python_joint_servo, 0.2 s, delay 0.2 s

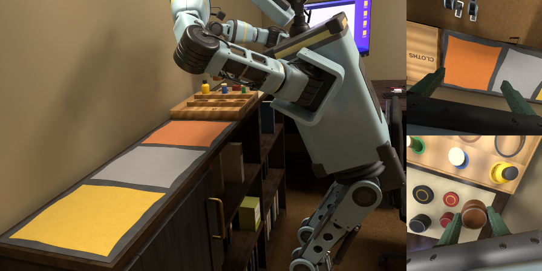R joints 125 52 -87 90 99 -104 99, 521 -329 109, 0 0 -100, 86 51 0, 49. L joints 141 41 -75 104 122 -116 73, 384 197 259, 0 0 -100, 0 100 0, 110. Torso joints 449. Base. Camera -106 1345 429, 38 -86 -33, -92 -37 -10
right.servo_j([2.185, 0.901, -1.512, 1.565, 1.722, -1.818, 1.725])
right.gripper.move(0.049)
left.servo_j([2.457, 0.716, -1.314, 1.812, 2.135, -2.017, 1.276])
left.gripper.move(0.110)
torso.move(0.449)
base.move(0.000, 0.000, 0.000)

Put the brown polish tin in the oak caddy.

right.servo_j([2.237, 0.818, -1.510, 1.678, 1.807, -1.825, 1.944])
right.gripper.move(0.045)
left.servo_j([2.461, 0.715, -1.313, 1.810, 2.137, -2.019, 1.277])
torso.move(0.447)
